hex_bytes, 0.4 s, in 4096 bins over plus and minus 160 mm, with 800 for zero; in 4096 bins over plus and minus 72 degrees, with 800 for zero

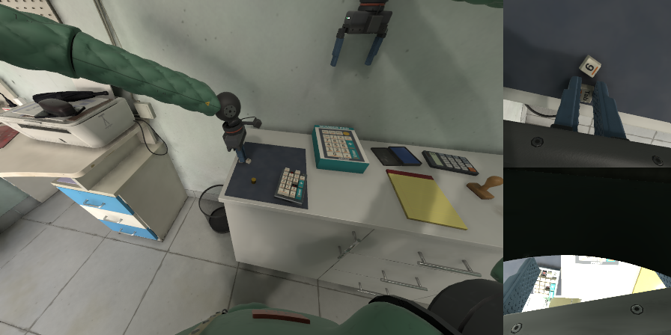R 328 139 637, 0 100 0, 99 0 11, 110. L -36 439 503, 20 98 -4, -17 0 -99, 15. Camera 465, 0 70 71, 100 0 0

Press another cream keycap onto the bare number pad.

8017FF8008008008000008AE8226607DC80B8A1E9A
